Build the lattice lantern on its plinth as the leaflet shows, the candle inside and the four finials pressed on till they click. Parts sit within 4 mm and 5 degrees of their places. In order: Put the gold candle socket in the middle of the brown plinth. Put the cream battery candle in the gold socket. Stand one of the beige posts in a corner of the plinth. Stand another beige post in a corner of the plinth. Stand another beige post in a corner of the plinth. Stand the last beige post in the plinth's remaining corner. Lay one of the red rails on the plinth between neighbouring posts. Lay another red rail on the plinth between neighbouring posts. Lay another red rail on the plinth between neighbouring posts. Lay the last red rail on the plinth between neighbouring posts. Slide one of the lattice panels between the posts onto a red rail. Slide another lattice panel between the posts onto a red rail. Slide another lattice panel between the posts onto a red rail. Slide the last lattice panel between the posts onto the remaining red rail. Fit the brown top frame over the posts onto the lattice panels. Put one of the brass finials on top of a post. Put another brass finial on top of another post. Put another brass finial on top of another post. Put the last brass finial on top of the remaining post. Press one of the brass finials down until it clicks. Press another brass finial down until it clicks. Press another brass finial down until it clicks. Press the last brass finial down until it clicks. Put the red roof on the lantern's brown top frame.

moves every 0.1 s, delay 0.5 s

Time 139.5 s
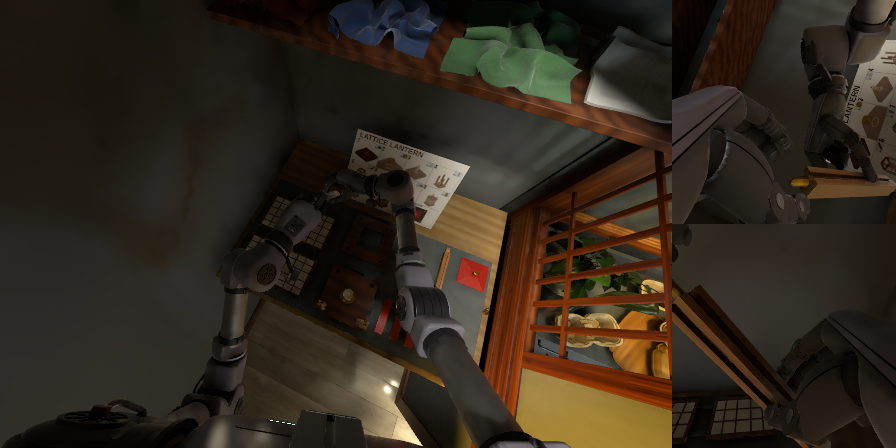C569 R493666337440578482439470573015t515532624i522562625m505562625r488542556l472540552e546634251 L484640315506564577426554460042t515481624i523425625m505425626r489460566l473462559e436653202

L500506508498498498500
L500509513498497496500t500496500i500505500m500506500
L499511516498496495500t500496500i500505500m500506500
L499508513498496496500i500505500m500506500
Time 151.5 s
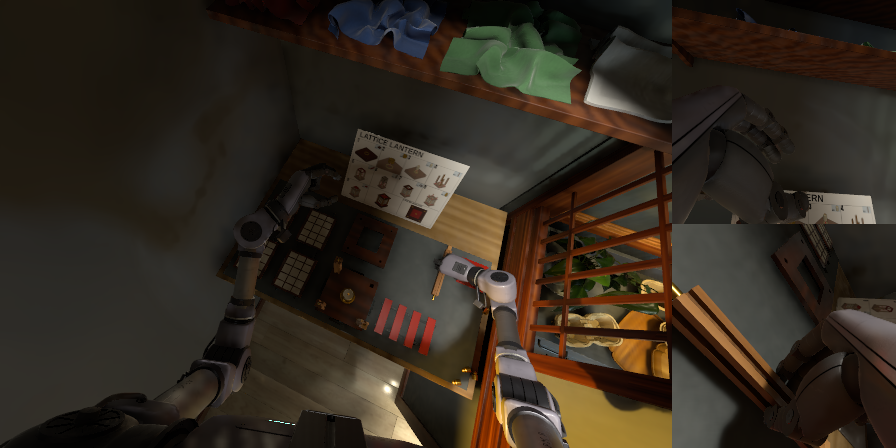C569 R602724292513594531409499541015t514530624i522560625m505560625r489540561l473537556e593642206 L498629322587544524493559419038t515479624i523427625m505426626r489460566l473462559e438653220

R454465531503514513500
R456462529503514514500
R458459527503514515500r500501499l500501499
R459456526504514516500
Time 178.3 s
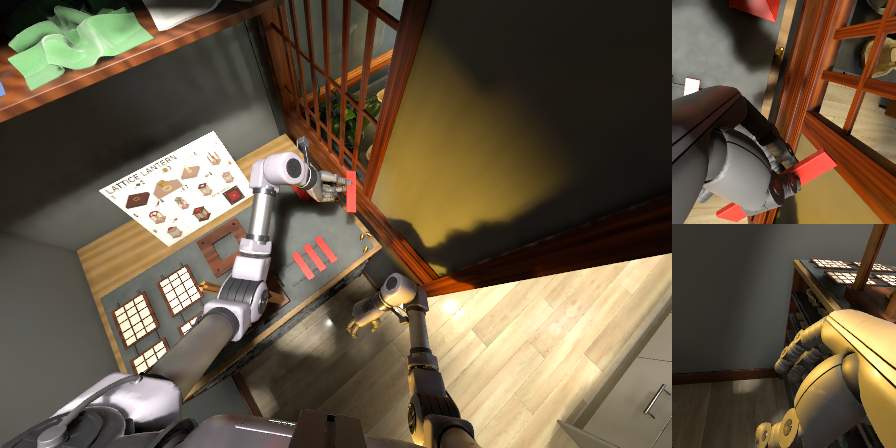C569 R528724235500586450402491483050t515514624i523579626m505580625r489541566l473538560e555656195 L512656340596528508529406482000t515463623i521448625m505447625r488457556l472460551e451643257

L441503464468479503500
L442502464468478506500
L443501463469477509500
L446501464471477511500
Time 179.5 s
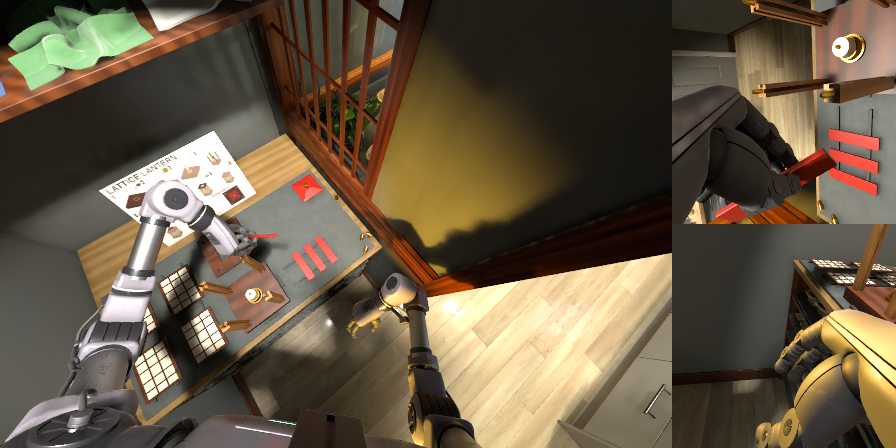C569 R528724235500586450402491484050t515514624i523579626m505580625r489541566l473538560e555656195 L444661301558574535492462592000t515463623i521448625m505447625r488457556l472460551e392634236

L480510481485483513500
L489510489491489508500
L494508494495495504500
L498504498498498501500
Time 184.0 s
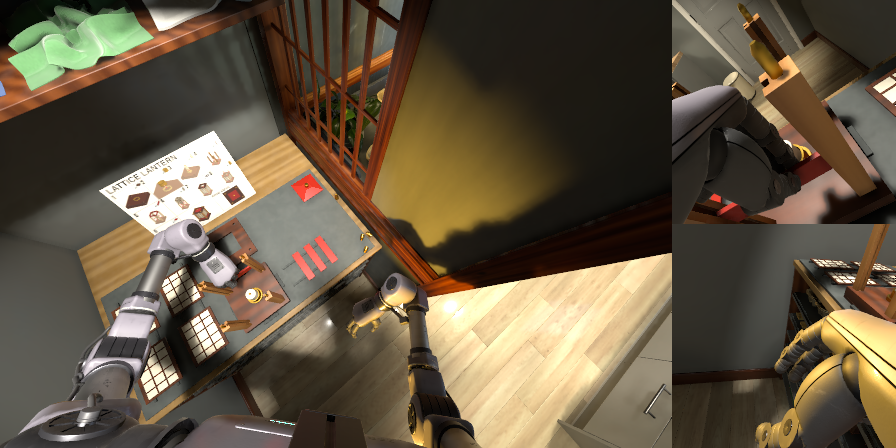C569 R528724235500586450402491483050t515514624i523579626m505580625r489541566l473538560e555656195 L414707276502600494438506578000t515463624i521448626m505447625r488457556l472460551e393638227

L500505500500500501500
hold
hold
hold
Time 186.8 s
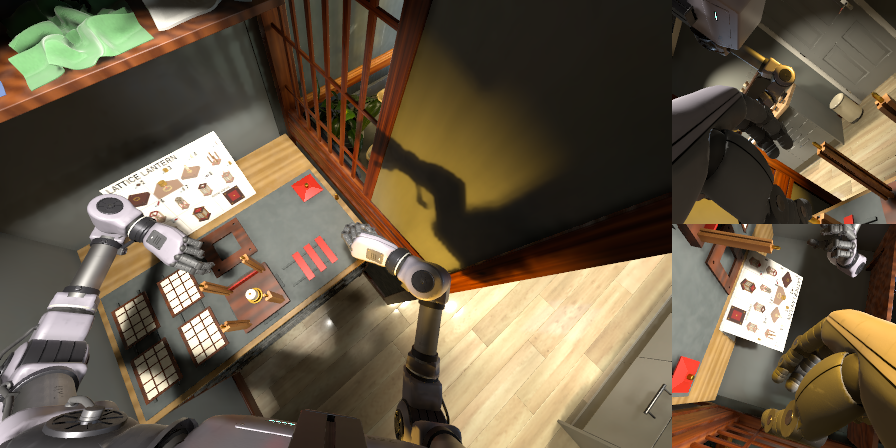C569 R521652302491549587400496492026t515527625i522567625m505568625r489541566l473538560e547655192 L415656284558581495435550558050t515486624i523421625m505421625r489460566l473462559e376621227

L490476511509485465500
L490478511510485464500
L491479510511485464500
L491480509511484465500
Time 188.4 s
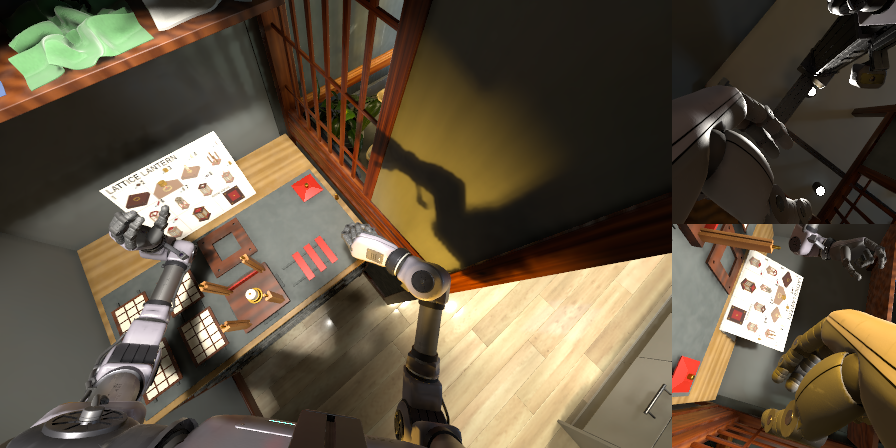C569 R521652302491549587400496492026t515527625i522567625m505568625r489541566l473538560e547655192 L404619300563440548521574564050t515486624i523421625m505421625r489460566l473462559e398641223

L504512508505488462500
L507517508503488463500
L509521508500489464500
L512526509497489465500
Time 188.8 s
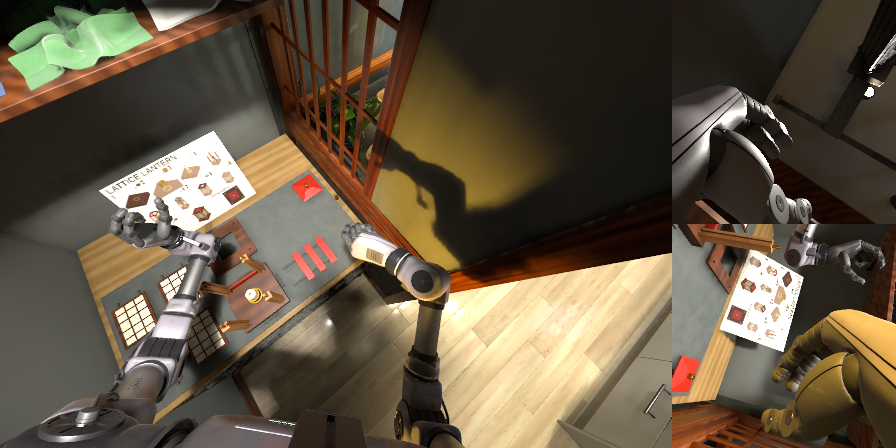C569 R521652302492549587400496492026t515527625i522567625m505568625r489541566l473538560e547655192 L401617303526416548538555575050t515486624i523421625m505421625r489460566l473462559e408647226

L514531509493489465500
L516534509489490466500
L518537509487491466500
L520540509484492466500
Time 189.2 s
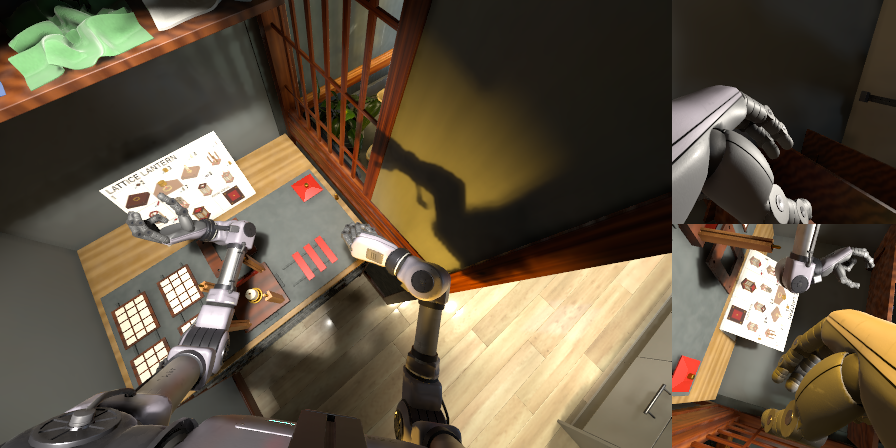C569 R521652302492549587400496493026t515527625i522567625m505568625r489541566l473538560e547655192 L401623306468416543546525585050t515486624i523421625m505421625r489460566l473462559e428652230

L520540509481494468500
L521542508479497469500
L522542508478499469500
L524544507476501469500
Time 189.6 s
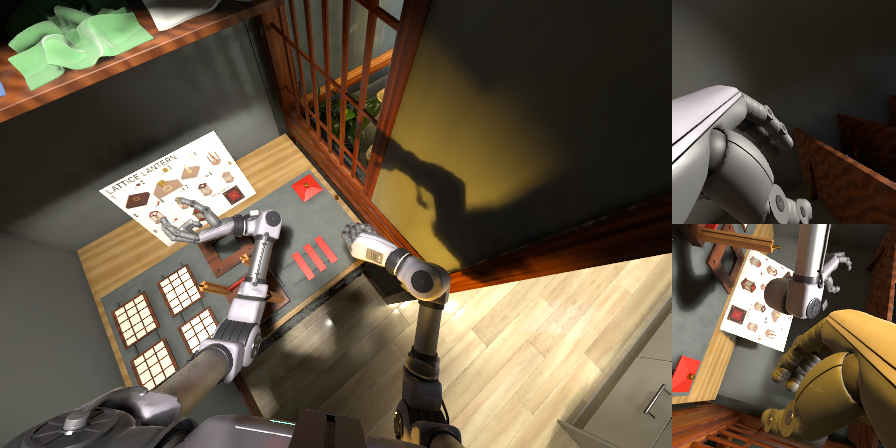C569 R521652302492549587400496492026t515527625i522567625m505568625r489541566l473538560e547655192 L406638310424451542542513590050t515486624i523421625m505421625r489460566l473462559e446653234

L525544507476504471500
L527546504476507472500
L529545502477508472500
L533547499478509471500
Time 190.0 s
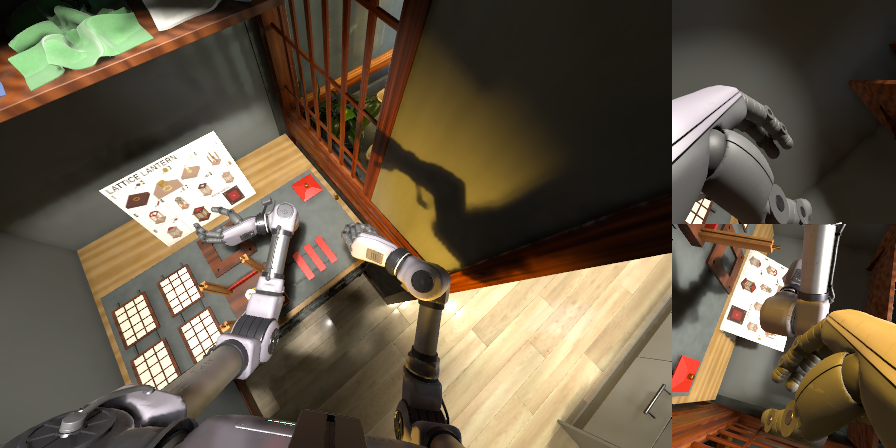C569 R521652302492549587400496492026t515527625i522567625m505568625r489541566l473538560e547655192 L415659313409506542542520588050t515486624i523421625m505421625r489460566l473462559e457651237

L535546496480509472500
L539546490482508473500
L541543485485505474500
L543541481487502475500
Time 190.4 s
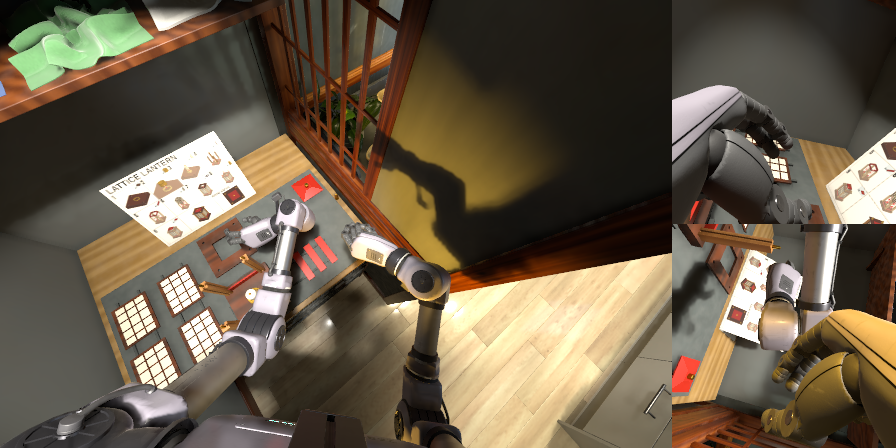C569 R521652302492549587400496492026t515527625i522567625m505568625r489541566l473538560e547655192 L427682315426558535559529575050t515486624i523421625m505421625r489460566l473462559e461650239

L542539478489499476500
L539537478491497479500
L533532480493497483500
L522524487495498488500
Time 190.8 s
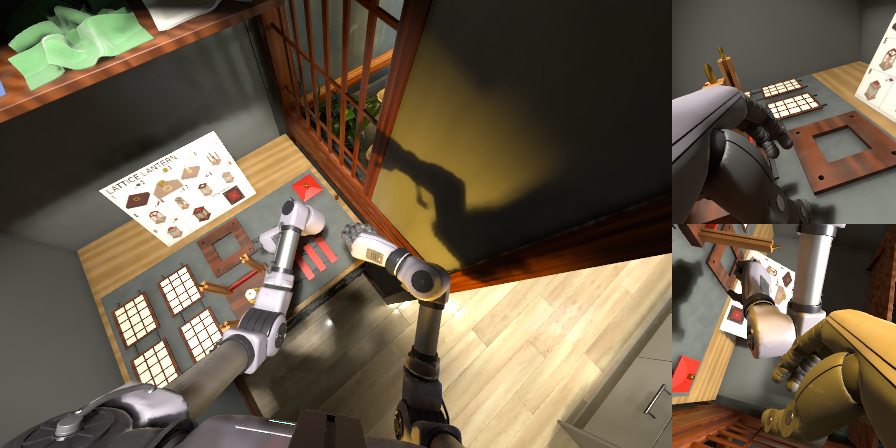C569 R521652302492549587400496492026t515527625i522567625m505568625r489541566l473538560e547655192 L445703312460590520578521559050t515486624i523421625m505421625r489460566l473462559e461649240

L510516493497498494500
L503508497
L500502499500500499500
hold
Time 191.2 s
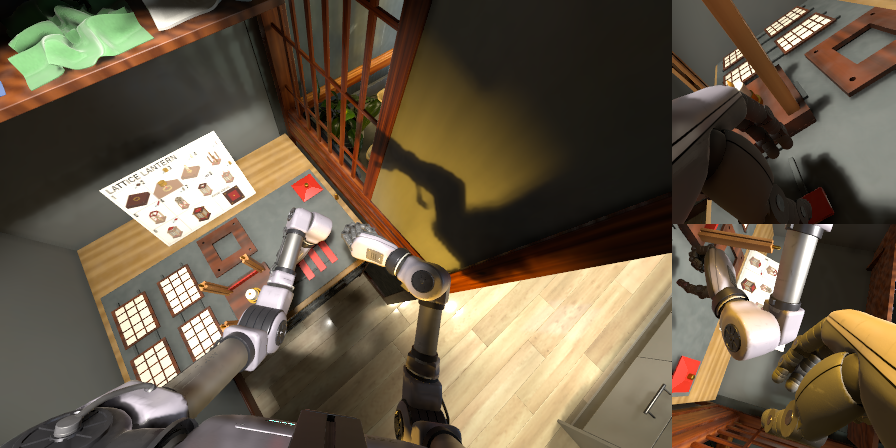C569 R521652302492549587400496492026t515527625i522567625m505568625r489541566l473538560e547655192 L464720302491600504581505558050t515486624i523421625m505421625r489460566l473462559e462649241

hold
hold
hold
L500506500t500496500i500503500m500503500
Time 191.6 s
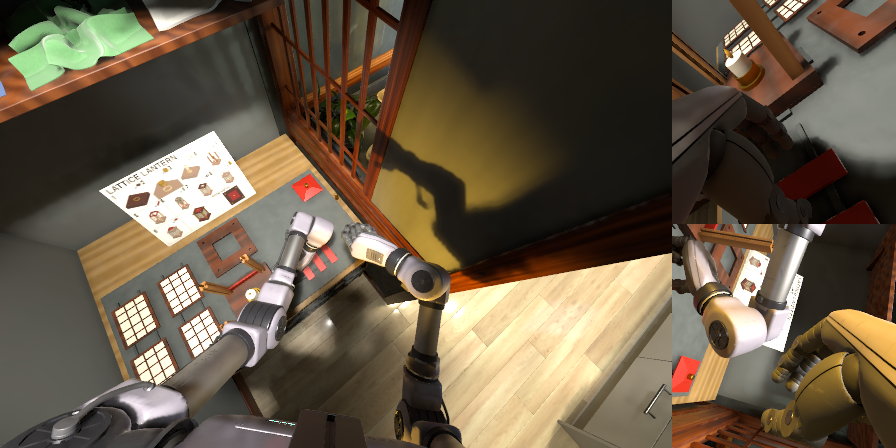C569 R521652302491549587400496492026t515527625i522567625m505568625r489541566l473538560e547655192 L469726298499600500580501560050t515486624i523421625m505421625r489460566l473462559e461648244

L500513501t500495500i500505500m500505500
L500516501t500495500m500505500
L499516499t500496500i500505500m500505500
L499510499t500496500i500505500m500505500
L500504500i500505500m500505500
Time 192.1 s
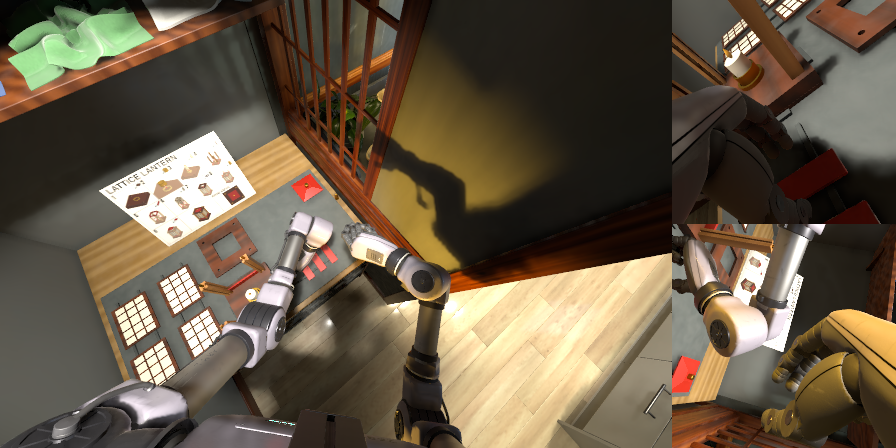C569 R521652302491549587400496492026t515527625i522567625m505568625r489541566l473538560e547655192 L469726298500600500581500559050t515486624i523421625m505421625r489460566l473462559e461648243

Lt500496500i500505500m500505500
Lt500496500i500505500m500505500
Lt500496500i500505500m500505500
Lt500501500i500505500m500501500
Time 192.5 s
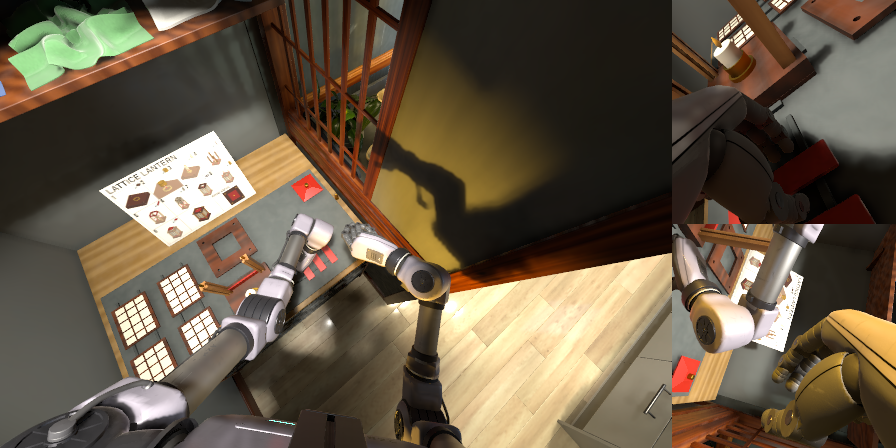C569 R521652302492549587400496492026t515527625i522567625m505568625r489541566l473538560e547655192 L469733298500600500581500559039t515480624i523426625m505426625r489460566l473462559e461646248

Lt500496499i500502499m500502499
L500499500t501487497i500504499m500505498r500500498l500500498
L500496500t502479495i500507498m500508497r500500497
L499491501501500500500t502479495i499508498m500509497l500500497
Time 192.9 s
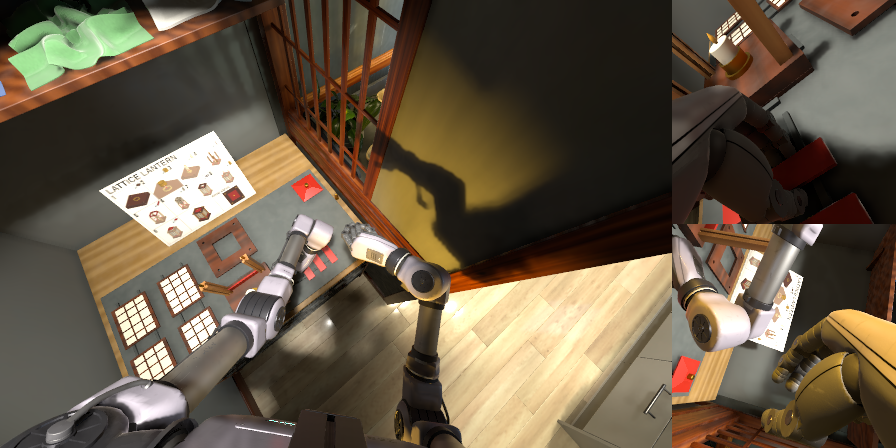C569 R521652302491549587400496492026t515527625i522567625m505568625r489541566l473538560e547655192 L469734298500600500580500559029t515476624i522432625m505432625r489460566l473462559e461646249

L497483507504502501500i499511497m500510496r500500497
L493477515507505503500m500511496r500500497l500500498
L486477529514509506500l500500498
L479481542520513508500t502480494r500500497l500500498
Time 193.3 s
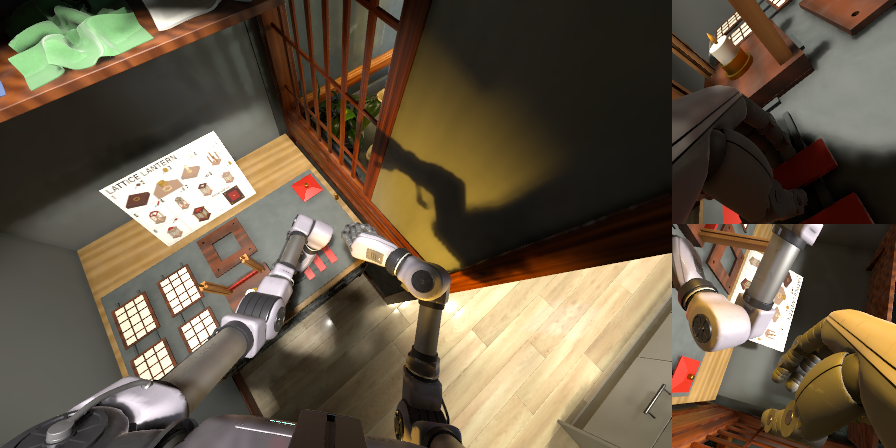C569 R521652302491549587400496492026t515527625i522567625m505568625r489541566l473538560e547655192 L469734298500600500581500559027t515476624i522434625m505434625r489460565l473462559e461646248

L476483548524516511500
L475483550527519514500r500499497l500499498
L478483547527522516500
L481482543527524518500
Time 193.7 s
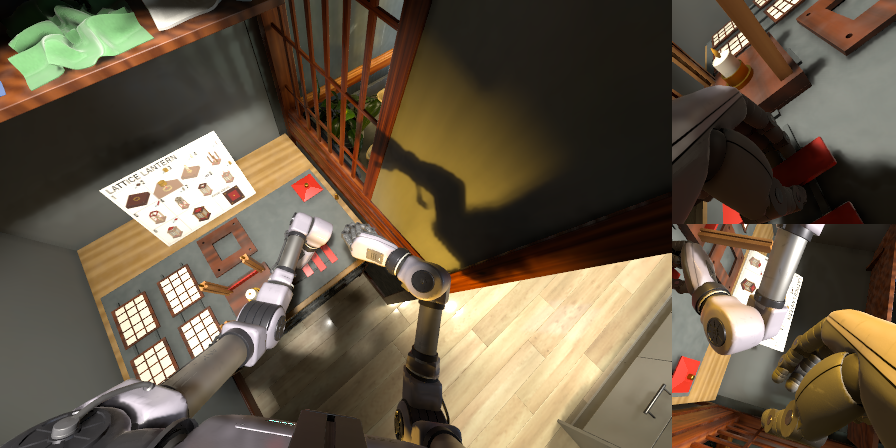C569 R521652302491549587400496492026t515527625i522567625m505568625r489541566l473538560e547655192 L467727302498600506583498556025t515474624i522434625m505434625r489460561l473462556e461648243

L487482535523526520500r500499499l500499498
L492481529519527523500
L498482523514527525500
L502482520510526526500
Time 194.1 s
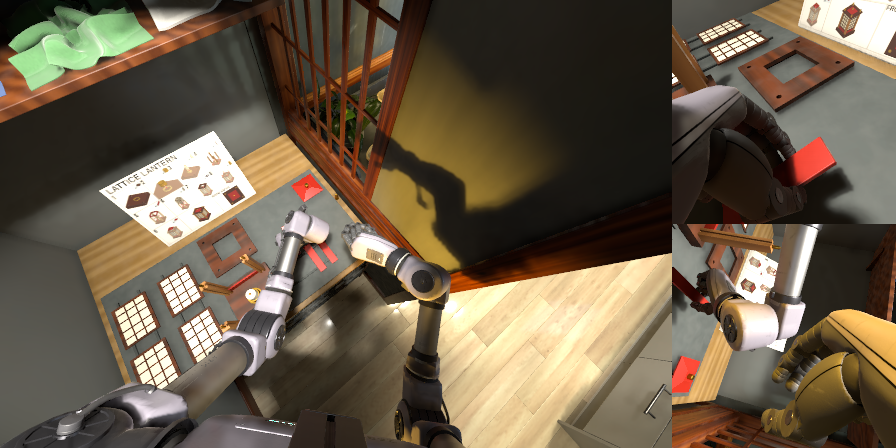C569 R521652302491549587400496492026t515527625i522567625m505568625r489541566l473538560e547655192 L457718323490591540594496534025t515474624i522434625m505434625r488460558l473462554e461650238

L504482517506525529500
L506482514504524531500
L509483511502522532500
L510483510501520534500
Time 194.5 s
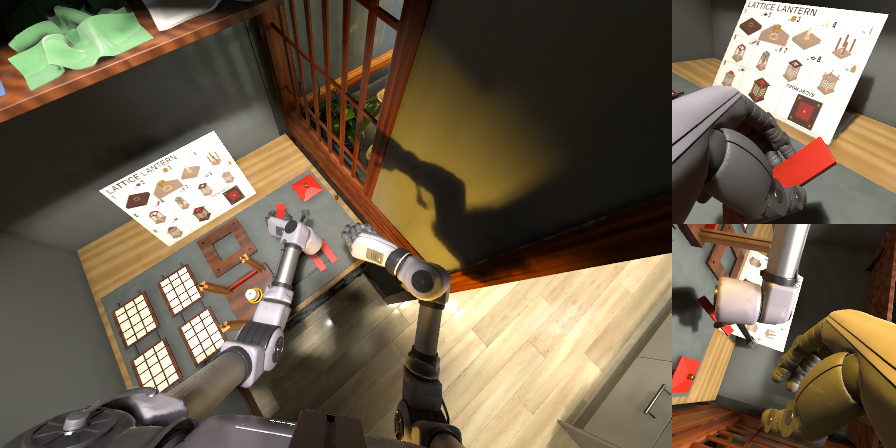C569 R521652302491549587400496492026t515527625i522567625m505568625r489541566l473538560e547655192 L451709341488568572598519498025t515474624i522434625m505435625r488458556l472461551e460652232

L511483510500518535500
L511485508500516533500
L507491505500509520500
L502497501500503507500
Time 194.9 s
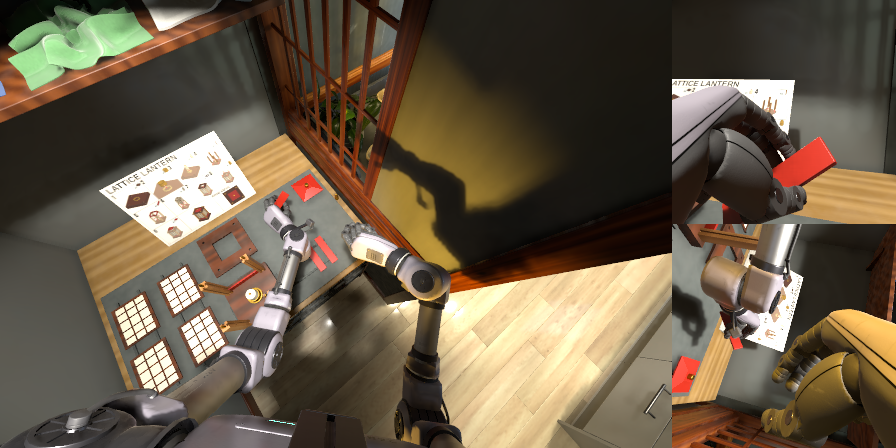C569 R521652302491549587400496492026t515527625i522567625m505568625r489541566l473538560e547655192 L452700349492556583574559468025t515474624i522434625m505435625r488458556l472460551e459653229

L500499500
hold
L501498501501501502500
L505492503501505515500
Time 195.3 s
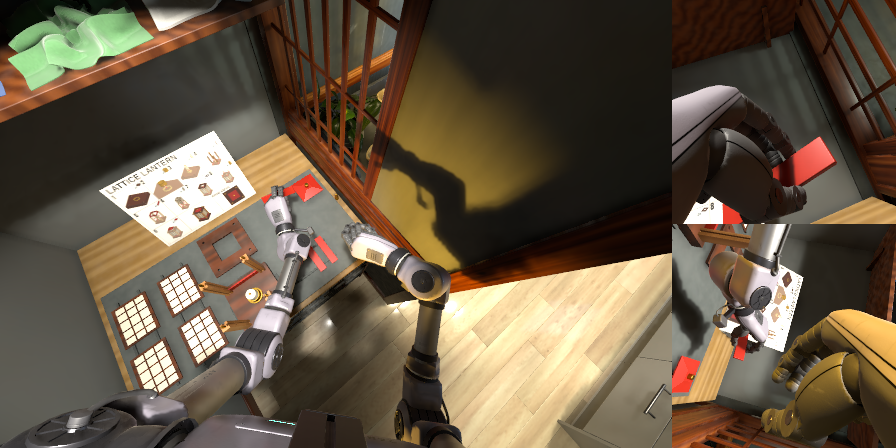C569 R521652302491549587400496492026t515527625i522567625m505568625r489541566l473538560e547655192 L456694353488551585531583454025t515474624i522434625m505435625r488458556l472460551e459653229

L511486505500510529500
L514484506501511536500
L514483506502510538500
L516483505503509538500
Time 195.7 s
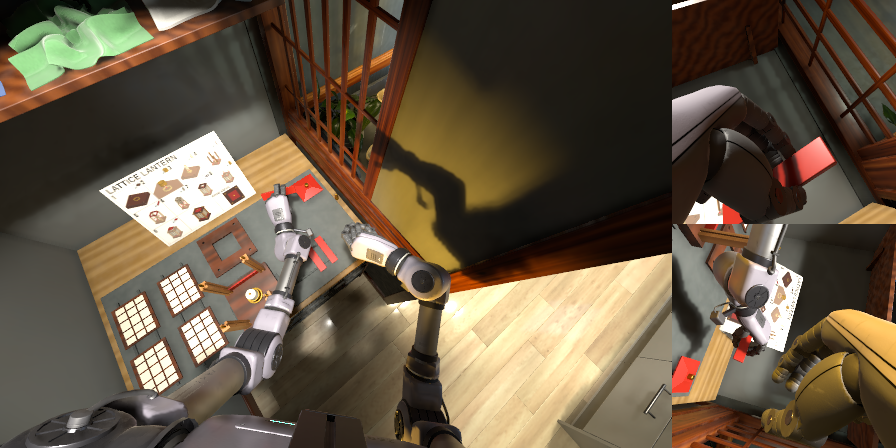C569 R521652302491549587400496492026t515527625i522567625m505568625r489541566l473538560e547655192 L457692354487550586518586453025t515474624i522434625m505435625r488458556l472460551e459653229

L516482503504509538500
L517483502505508537500
L518483501506508538500
L519482501508507538500
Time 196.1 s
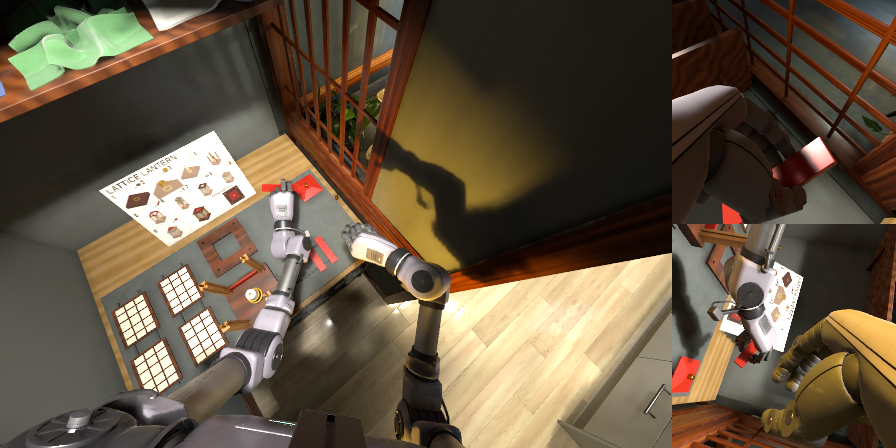C569 R521652302491549587400496492026t515527625i522567625m505568625r489541566l473538560e547655192 L460687355481544588488588453025t515474624i522434625m505435625r488458556l472460551e460653229

L519483499509507537500
L520483498510507537500
L520484497511506537500
L520484495512506537500
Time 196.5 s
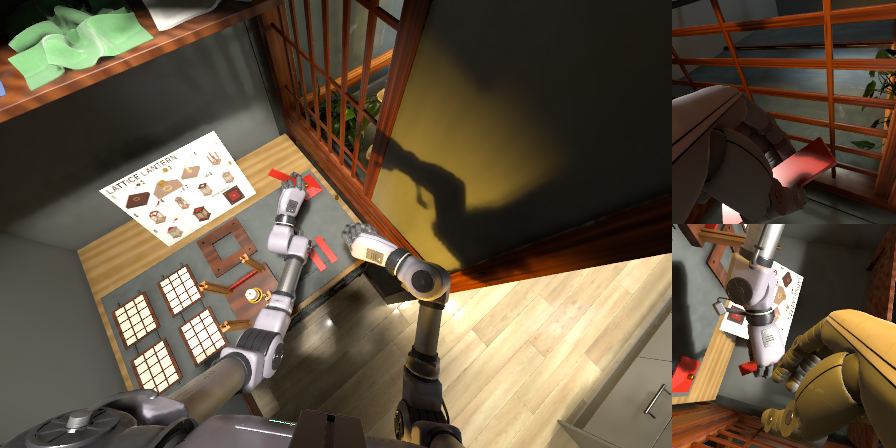C569 R521652302491549587400496492026t515527625i522567625m505568625r489541566l473538560e547655192 L468678357472523593431562464025t515474624i522434625m505435625r488458556l472460551e460653229

L521485493513506536500
L520486491514505536500
L520486490514505535500
L520487488515506535500
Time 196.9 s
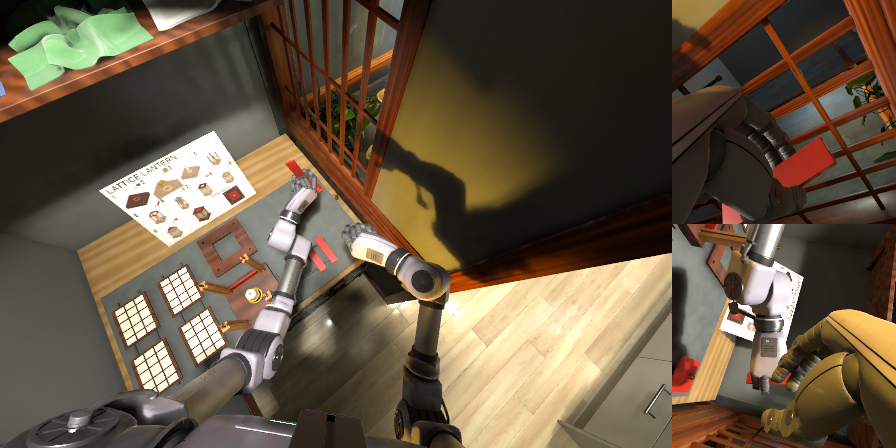C569 R521652302491549587400496492026t515527625i522567625m505568625r489541566l473538560e547655192 L476670357477495597404517478025t515474624i522434625m505435625r488458556l472460551e460653228

L519488487516506534500t501480494m500509497r500499499l500499500
L519489484517506534500
L520489482518507534500
L519490481519508533500
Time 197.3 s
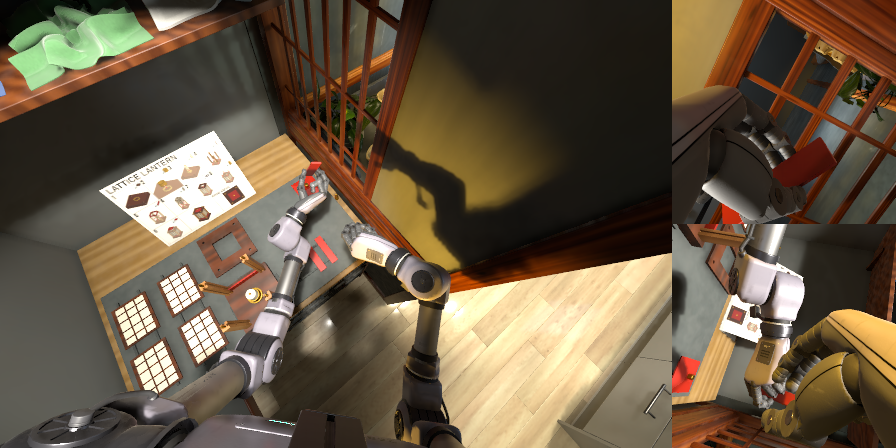C569 R521652302491549587400496492026t515527625i522567625m505568625r489541566l473538560e547655192 L486662354495467594407466483025t515474624i522434625m505435625r488458556l472460551e460653226

L517491481519508533500
L517491480520509532500
L516493480520510531500
L515493479520512531500
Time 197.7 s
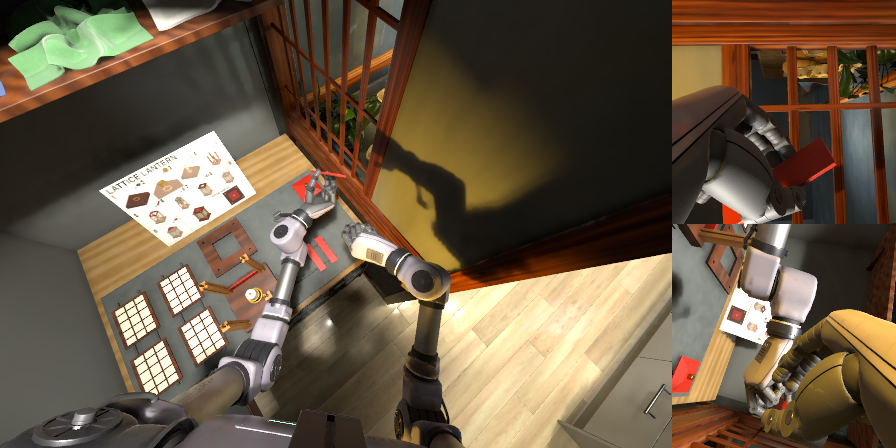C569 R521652302491549587400496492026t515527625i522567625m505568625r489541566l473538560e547655192 L496656347525450583434428476025t514474624i522434625m505434625r488457556l472460551e459654222

L514493480520513530500
L513494480521514529500
L513494480521515529500
L512494481519514527500t503480494m500510496
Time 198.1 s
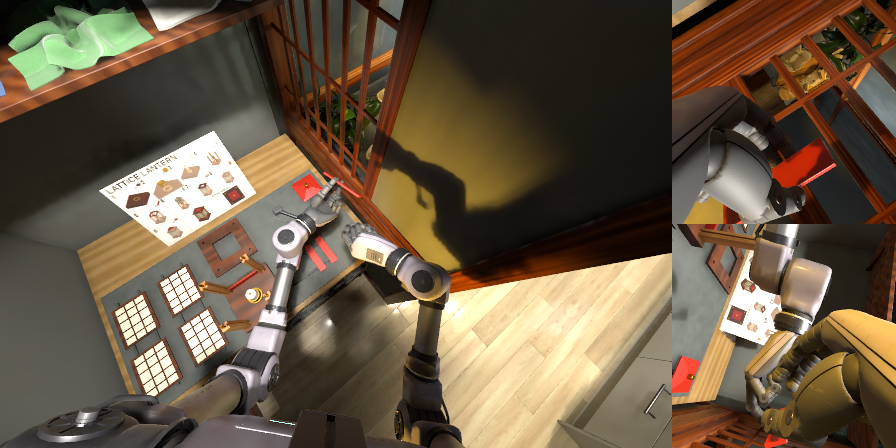C569 R521652302491549587400496492026t515527625i522567625m505568625r489541566l473538560e547655192 L506652338560449562471414458025t514474624i522434625m505434625r488457555l472460551e458654218

L511494482518514525500
L508496486514511519500
L504498492509507512500
L502499496504504506500
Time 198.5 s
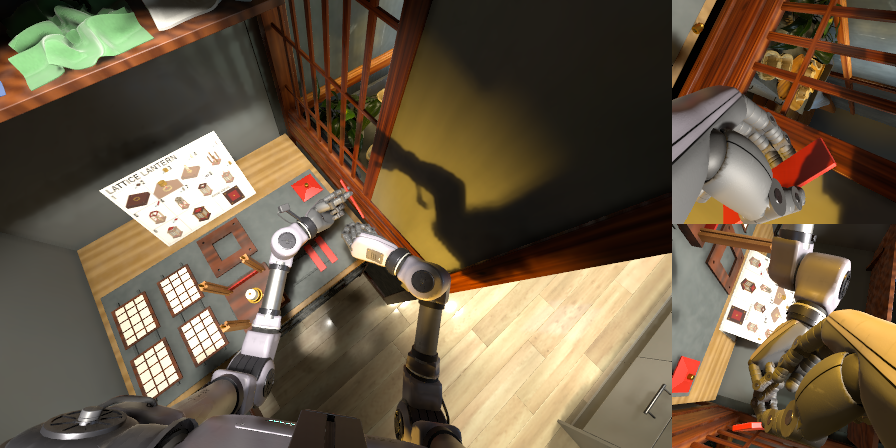C569 R521652302491549587400496492026t515527625i522567625m505568625r489541566l473538560e547655192 L512650329586466538497423437025t514474624i522434625m505434625r488457555l472460551e455655215

hold
L500499500
hold
hold
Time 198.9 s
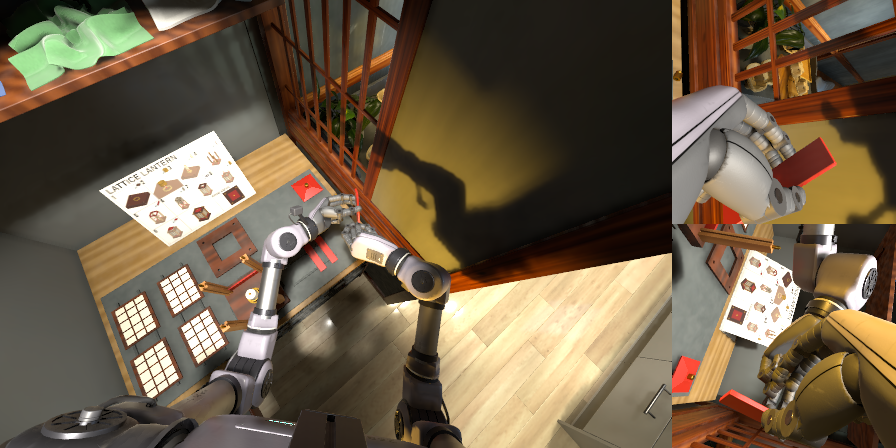C569 R521652302491549587400496492026t515527625i522567625m505568625r489541566l473538560e547655192 L518649319599496512509446416025t514474624i522434625m505434625r488457555l472460551e454655215

hold
R499503505500500499500t500505500i500496500m500497501
R499507511t500506500i499495500m500496501
R499509515501501499500t500506500i499494500m500495500
R499509516t500506500i499494500m500494500
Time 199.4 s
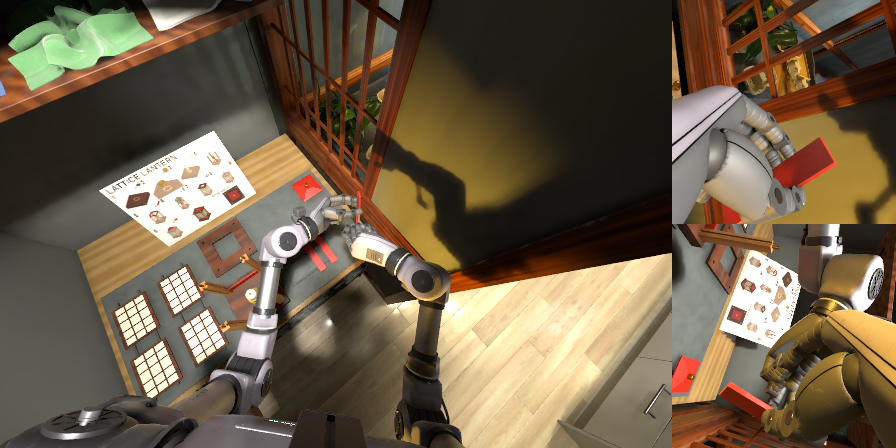C569 R521652302491549587400496492026t515527625i522567625m505568625r489541566l473538560e547655192 L519649318600504508509451413025t514474624i522434625m505434625r488457555l472460551e454655216

R499507510t500505500i499494500m500494500
R499503505t500506500i499494500m500494500
Rt500506500i499494500m500494500
R500500501t500506499i499494499m500494499 Lt504480494
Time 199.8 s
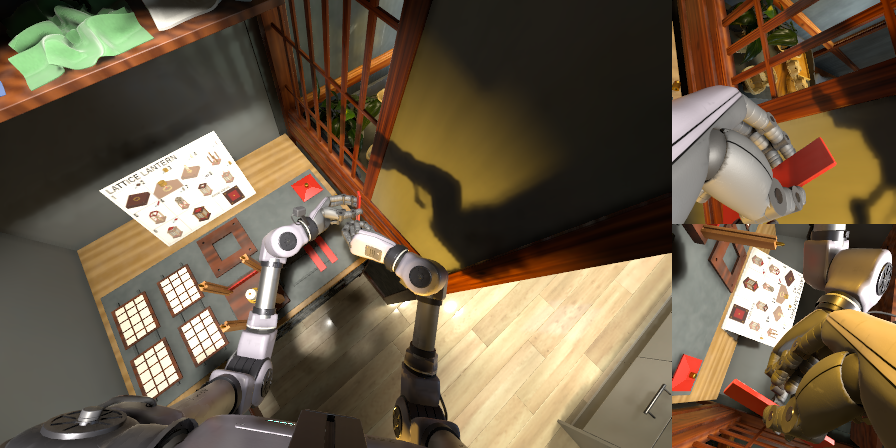C569 R521654306492549587400497492018t515531625i522563626m505565626r489541566l473538560e547655194 L519649318600504508509451413025t514474624i522434625m505434625r488457555l472460551e454655216

Rt500501499i500498499m500494499
Rt501514495i499493497m500495497r500500499l500500499
Rt503526489i499488495m500490494r500500497l500500497
Rt505535483i499484493m500486491
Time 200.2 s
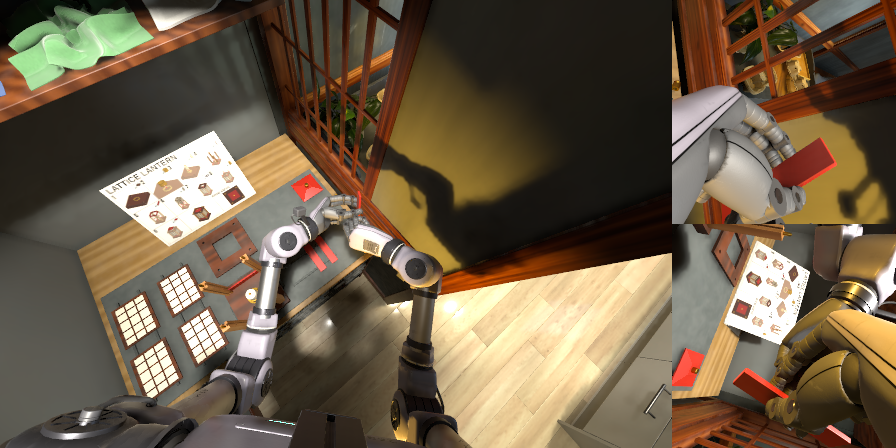C569 R520656309493548587400498493006t515537625i521557626m505558626r489541566l473538560e546655197 L519649318600504508509451413025t514474624i522434625m505434625r488457555l472460551e454655216

Rt505533484i499483493m500486492r500500497l500500498
Rr500500497l500500498
Rl500500498 Lt502485496i499508498m500507498
Rr500500497l500500498 Lt501495499i500503499m500503499
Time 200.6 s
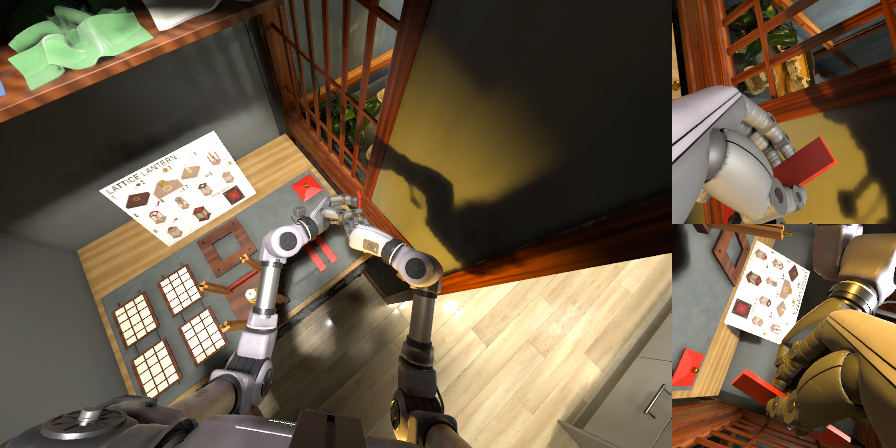C569 R520656310493548587400498493001t515538625i521554625m505555626r489541565l473538559e546655197 L519649318600504508509451413025t515474624i522434625m505434625r488457555l472460551e454655216

R500499500 L500499500t500501500i500499500m500499500
Rr500501497l500501498
Li500499500m500499500
Lt500501500i500499500
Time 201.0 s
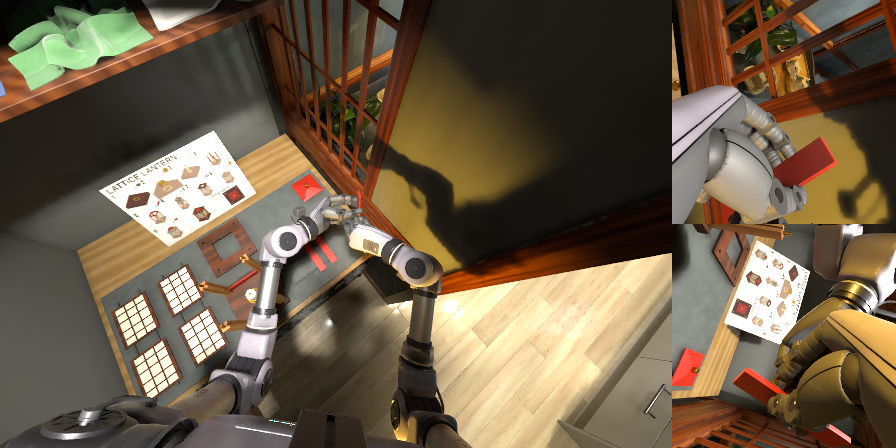C569 R520656310493548587400498493000t515540624i521554626m505554625r489541561l473538556e546655197 L519649318600504508508451413025t515474624i522434625m505434625r488457555l472460551e454655216

Rr500501498l500501498 Lt500503500i500497500m500497500
L499500500t500507500i501493500m500493500r500501503l500501502
L496501500t500509500i501491500m500491500r500501505l501502505
L490501499i501491500m500491500r500501506l501503506
L485500498r500501506l500502505
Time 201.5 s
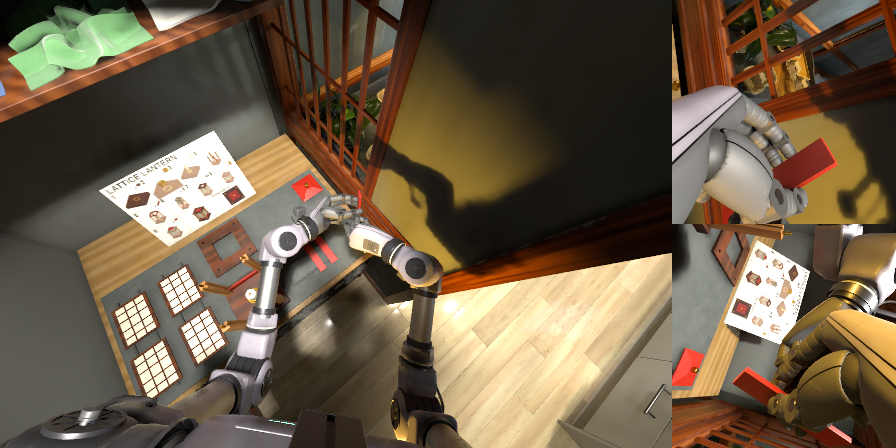C569 R520656310493548587400498493000t515540624i521555626m505554625r488541557l473539553e546655197 L519648318600504508508451413029t515476624i522432626m505432626r488457555l472460551e454655216

L484499498i500498500r500501505l500500504
R500501500 L488500499r500501504l500500502
L493500500
L498500500
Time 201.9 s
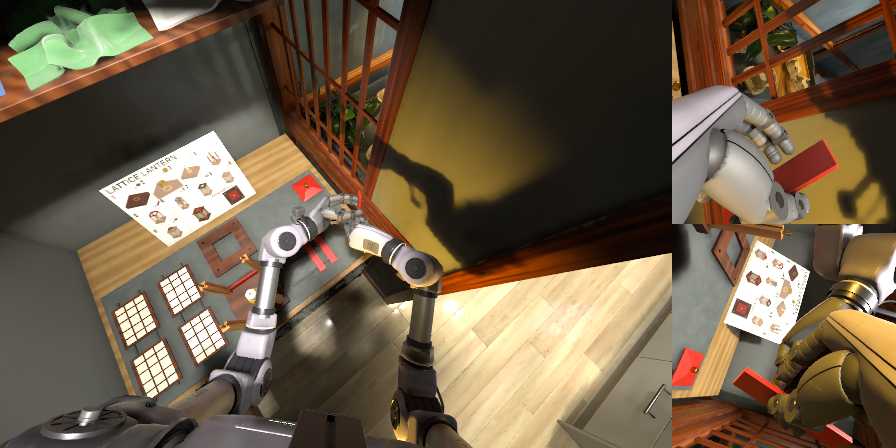C569 R520656310493548587400498493000t515540624i521555626m505554625r488542556l472540551e546655197 L518648318600503508508451413038t515480624i523427626m505427626r488458557l472460552e453655216

R500500500
hold
Ll500500501
hold
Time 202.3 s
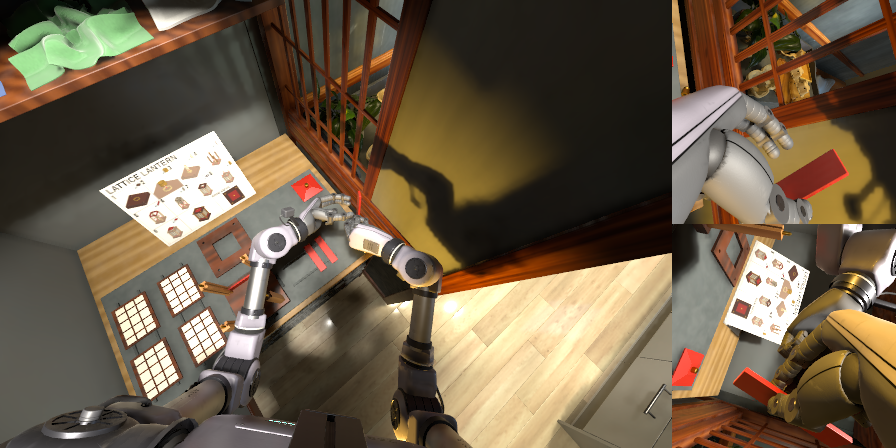C569 R520656310493548587400498493000t515540624i521555626m505554625r488542556l472540551e546655197 L512648317600504508509451413051t515486624i523421626m505420626r489459565l473462559e446656216

B500500503
B499500511
B497499522
B495498534
B494497544
B493497553
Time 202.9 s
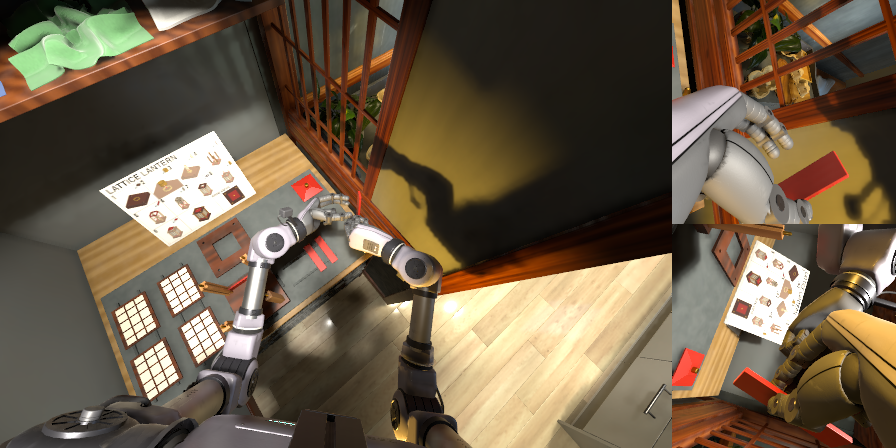C569 R520656310493548587400498493000t515540624i521555626m505554625r488542556l472540551e546655197 L511648317600504508508451413051t515486624i523421626m505420626r489460566l473463560e446656216

B492496561
B492496567
B491496573
B491495574
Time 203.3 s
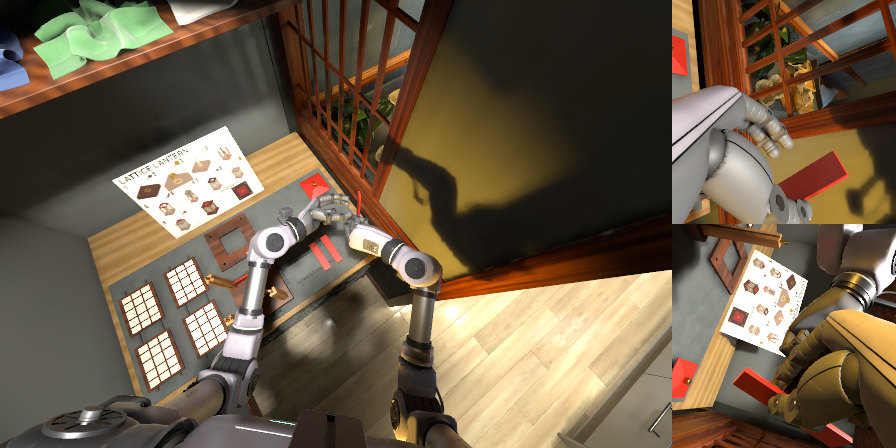C569 R511651313490548587401498490000t515540624i521555626m505554625r488542556l472540551e540650201 L502643320599504511511451414051t515486624i523421626m505420626r489460566l473463560e440650216

B491495575
B491495575
R500500500500500500500t506532485i499482492r500501500l500501500 B491496574
B491496570
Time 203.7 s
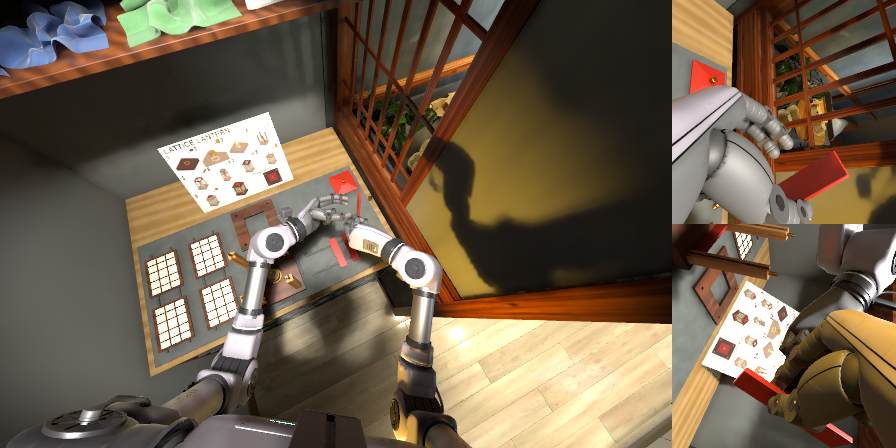C569 R515654314489548587401498488000t515540624i521555626m505554625r488542556l472540551e546653203 L505646321599504513513451414051t515486624i523421626m505420626r489460566l473463560e445653216

B492496564
B493497555
B494497547
B495498536
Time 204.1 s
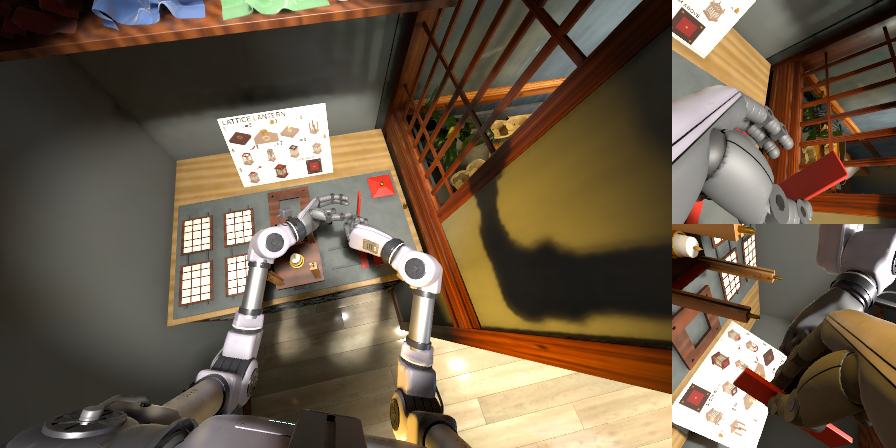C569 R512653310489548587401498489000t515540624i521555626m505554625r488542556l472540551e542652198 L503645317599504512512451414051t515486624i523421626m505420626r489460566l473463560e442652212

B497499526
B498499514
hold
hold
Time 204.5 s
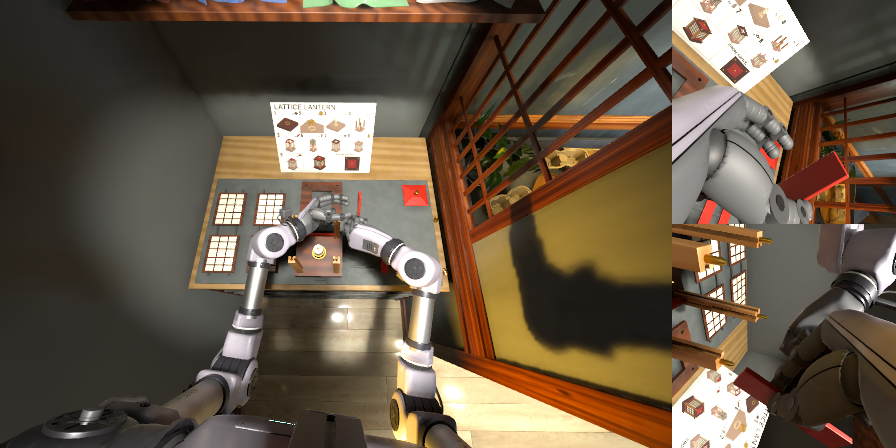C569 R514652312491549587400498491000t515540625i521555626m505555625r488543555l472541551e541651200 L504644319599504510511451413051t515486624i523421626m505420626r489460566l473463560e441651216

hold
hold
hold
R499501500495499501500 L497492501501498498500
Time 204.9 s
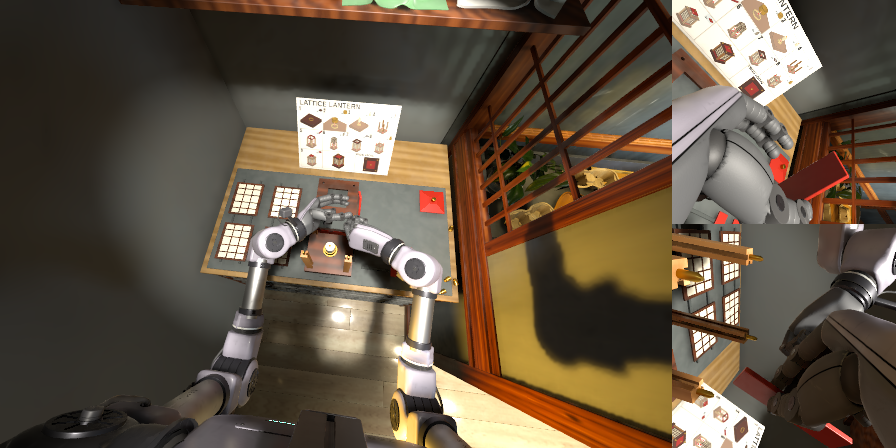C568 R514651313492548587400498492000t515540625i521555626m505555625r488543556l472541551e541650200 L505643320600504509510451413051t515486624i523421626m505420626r489460566l473463560e441650218

R497502499488498503500 L494482501502497495500
R495504498479498504500 L493468500504496493500
R495506497472498504500 L494456499507495492500
R496506497467500504500 L499448496511496493500
